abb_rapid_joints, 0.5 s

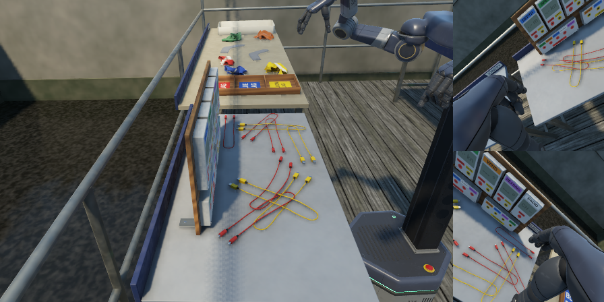R joints 37 105 -39 81 69 -115 36, 507 -210 520, 0 0 -100, 100 0 0, 96, tips 15 -12 123, 21 106 124, 4 106 125, -13 107 122, -28 104 102. L joints 95 98 -41 90 100 -102 3, 355 459 473, 0 0 -100, -100 0 0, 80, tips 15 12 123, 17 -105 124, 5 -61 109, -12 -63 114, -25 -75 109. Torso joints 611. Base. Camera 915 1186 809, -1 -85 -53, -100 3 -3
T_ROB_R: MoveAbsJ [37.1,105.3,-38.7,81.2,69.0,-115.3,35.6], vmax, fine, tool0;
T_ROB_R: g_MoveTo 96.0;
T_ROB_R: Set_thumb [14.9,-12.0,123.1];
T_ROB_R: Set_index [21.1,105.6,124.2];
T_ROB_R: Set_middle [3.9,106.3,125.3];
T_ROB_R: Set_ring [-12.6,106.7,121.6];
T_ROB_R: Set_little [-28.2,104.3,102.2];
T_ROB_L: MoveAbsJ [95.3,98.0,-40.6,90.0,99.9,-101.8,2.7], vmax, fine, tool0;
T_ROB_L: g_MoveTo 79.8;
T_ROB_L: Set_thumb [15.0,12.0,123.1];
T_ROB_L: Set_index [17.1,-104.9,124.2];
T_ROB_L: Set_middle [4.8,-60.5,108.7];
T_ROB_L: Set_ring [-12.0,-62.7,113.7];
T_ROB_L: Set_little [-25.4,-75.4,109.5];
Set_torso [611.5];
Set_base [0.0,0.0,0.0];

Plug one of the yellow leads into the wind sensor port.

T_ROB_L: g_MoveTo 71.8;
T_ROB_L: Set_index [15.4,-105.7,124.2];
T_ROB_L: Set_middle [6.5,-44.0,74.9];
T_ROB_L: Set_ring [-10.4,-40.0,66.9];
T_ROB_L: Set_little [-21.2,-38.7,61.8];
